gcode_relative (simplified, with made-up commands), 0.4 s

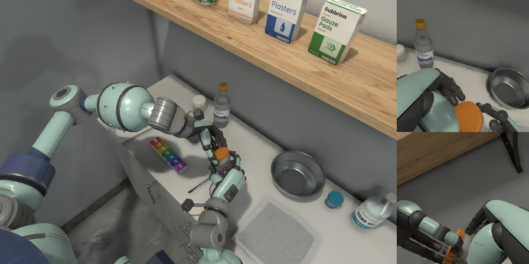R 541 60 1030, 51 79 -34, 84 -36 41, 27, tips 14 19 124, 13 78 125, 6 46 63, -10 43 56. L 546 75 1044, 5 -66 -75, -84 -44 33, 68, tips 15 -6 124, 21 -88 125, 5 -88 125, -13 -89 121. Camera 226 -186 1647, 43 46 -78, 71 -70 -2

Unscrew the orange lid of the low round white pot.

T1 G91 G1 X0.0 Y0.0 Z0.0 A0.0 B0.0 C0.0 S12.3
T2 G91 G1 X-1.1 Y0.1 Z2.5 A2.3 B-3.7 C3.2 S68.3
